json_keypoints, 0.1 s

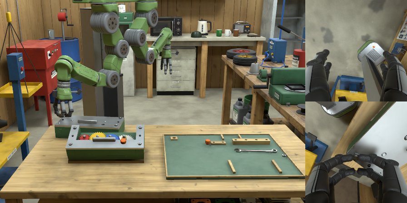R 43 -502 930, -5 -12 -99, 93 -36 0, 9, tips 19 -13 130, 18 13 130, -18 9 130, -18 -10 130. L 69 468 978, 0 0 -100, 66 -76 0, 126, tips 18 74 147, 18 -74 147, -18 -74 147, -18 74 147. Base. Camera 1211 -1559 1498, -50 81 -31, 85 53 0
{"right": {"points": [48.8, -487.7, 1049.0, 29.8, -496.5, 930.0, 57.0, -507.0, 930.0], "thumb": [18.9, -12.5, 129.8], "index": [18.4, 12.6, 130.1], "middle": [-18.4, 9.2, 129.6], "ring": [-18.4, -10.2, 130.1]}, "left": {"points": [69.8, 467.8, 1098.1, 117.3, 412.7, 978.0, 21.6, 523.1, 978.3], "thumb": [18.4, 74.0, 146.6], "index": [18.4, -74.1, 146.5], "middle": [-18.4, -74.1, 146.5], "ring": [-18.4, 74.1, 146.5]}, "base": [0.0, 0.0, 0.000]}

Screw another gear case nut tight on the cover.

{"right": {"points": [47.3, -486.7, 1047.9, 29.4, -489.6, 928.9, 42.9, -504.3, 928.9], "thumb": [18.1, -11.4, 129.8], "index": [18.4, 8.6, 128.1], "middle": [-18.4, 7.2, 128.6], "ring": [-18.4, -8.9, 129.0]}, "left": {"points": [69.8, 467.6, 1098.2, 117.3, 412.5, 978.0, 21.6, 522.9, 978.4]}, "base": [-0.2, 0.0, 0.000]}
